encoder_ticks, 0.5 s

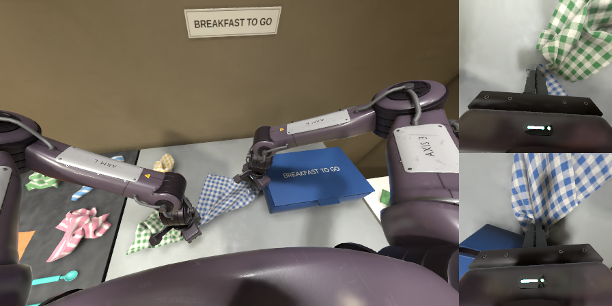R joints 97 35 -126 108 -57 -4 42, 413 -153 45, -1 2 -100, 89 47 0, 2. L joints 95 27 -129 129 -56 -18 -57, 278 107 45, 0 -1 -100, 88 47 -1, 2. Torso joints 765. Base. Head -8 52. Camera 130 -11 668, 61 -9 -79, -14 -99 0
3146,2444,618,3276,1398,2006,2531,2,3134,2352,582,3513,1406,1842,1398,2,765,0,0,2048,1957,2638

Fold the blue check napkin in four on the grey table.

3094,2439,642,3271,1380,1955,2509,4,3093,2317,569,3507,1399,1803,1455,4,764,0,0,2048,1957,2638
